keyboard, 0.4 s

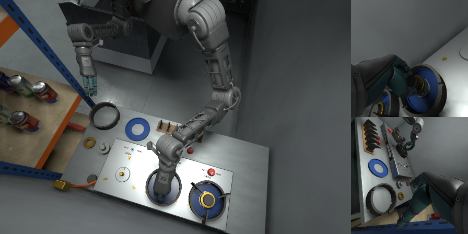R -371 702 475, -28 91 -30, 44 -15 -88, 96, tips 15 -12 123, 21 106 124, 4 106 125, -13 107 122. L -19 769 34, 10 99 -9, 28 6 96, 36, tips 16 -20 124, 23 -71 125, 6 -71 125, -11 -43 56. Base. Camera 917, 4 91 41, 100 -4 0

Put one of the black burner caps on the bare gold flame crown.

L> d1 f5 s2 x15
